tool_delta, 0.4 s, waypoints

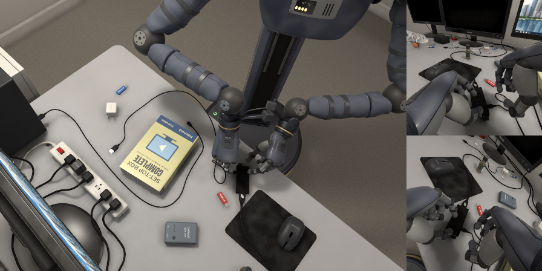R 158 963 443, 16 98 14, -16 17 -97, 13, tips 17 27 107, 17 67 108, 7 44 74, -10 40 66, -21 39 60. L 216 973 427, -63 76 -15, -9 12 99, 13, tips 15 -27 124, 15 -67 125, 7 -43 71, -10 -41 61, -21 -40 56. Base. Camera 1028, 6 88 48, 100 -7 0

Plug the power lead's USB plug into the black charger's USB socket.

R499501501500500500501t500500499i500500500m500500500r500500499l500500500 L501500501500500500504t500502500i500498500m499499503r500502504l500500503 B500500500
